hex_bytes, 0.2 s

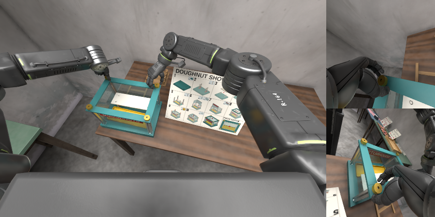R -32 460 422, 0 100 0, -86 0 -51, 35, tips 12 16 105, 20 63 105, 5 63 105, -8 34 55, -18 33 50. L -292 460 478, -1 100 0, 57 0 -82, 35, tips 12 -16 104, 20 -63 105, 5 -63 105, -8 -34 56, -18 -32 50. Base. Head 0 58. Camera 667, 0 85 52, 100 0 0

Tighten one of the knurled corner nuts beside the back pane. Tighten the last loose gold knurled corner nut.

8057F780C80F7ED839AC880284180A8017B97FA8017B77FC8008008008008008007F08008017FB80381CA877F87C37FA8038397FC800832800800800800800800800800800800800800
